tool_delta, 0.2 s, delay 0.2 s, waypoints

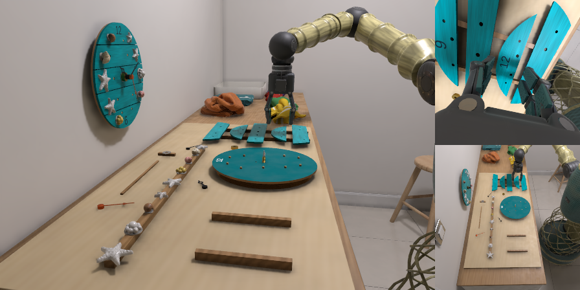R 205 237 1122, 0 100 -2, 98 0 -20, 59. Base. Camera 317, 0 28 96, 100 1 0

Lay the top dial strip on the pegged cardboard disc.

R507501511500501498500 B500500500
